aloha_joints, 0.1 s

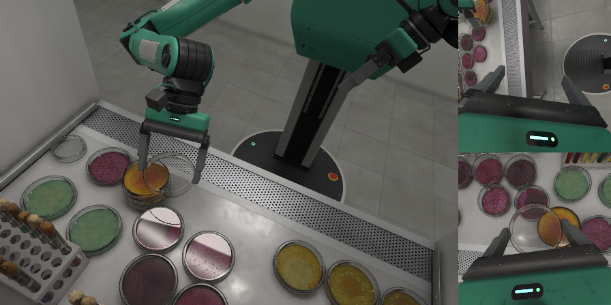R joints 48 41 -41 114 -136 89 36, 639 -217 916, 55 12 -82, 22 -98 0, 99. L joints 81 34 -57 144 -94 91 -1, 355 41 1049, 23 -45 -86, -91 22 -35, 110. Torso joints 570. Camera 923 -17 1395, -61 -19 -77, -42 90 11
[1.405, 0.590, -1.003, 2.509, -1.645, 1.587, -0.015, 1.00, 0.830, 0.714, -0.723, 1.993, -2.372, 1.560, 0.634, 0.90, 0.570]

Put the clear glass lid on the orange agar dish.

[1.405, 0.590, -1.003, 2.509, -1.645, 1.587, -0.015, 1.00, 0.812, 0.767, -0.693, 1.969, -2.357, 1.530, 0.618, 0.81, 0.570]
